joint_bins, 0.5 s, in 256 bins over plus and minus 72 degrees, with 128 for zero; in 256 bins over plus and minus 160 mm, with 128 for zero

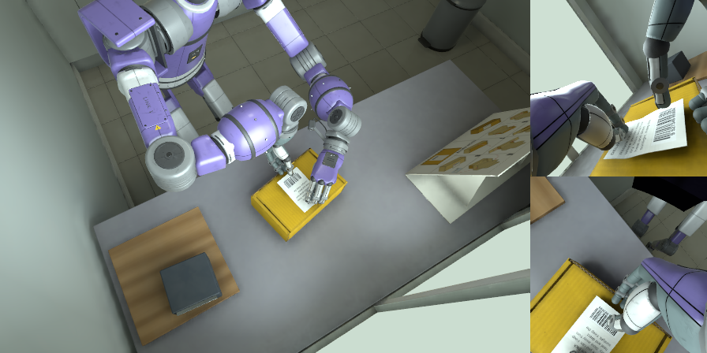R joints 115 29 -92 111 79 -93 -96, 478 -79 100, 67 -10 -74, -74 -5 -67, 19, tips 15 30 125, 21 63 125, 4 64 125, -13 64 122. L joints 69 14 -37 84 76 -50 -43, 579 -87 86, 20 -50 -84, -30 78 -54, 0, tips 15 -46 122, 22 -53 126, 4 -50 125, -12 -47 122. Torso joints 388. Base. Camera 689 -430 935, -26 32 -91, 74 67 3

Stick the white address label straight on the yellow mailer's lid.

127 135 134 130 143 128 135 49 128 128 128 128 128 128 128 128 128 128 128 128 128 128 128 128 128 128 128 0 128 128 128 128 128 128 128 128 128 128 128 128 128 128 128 128
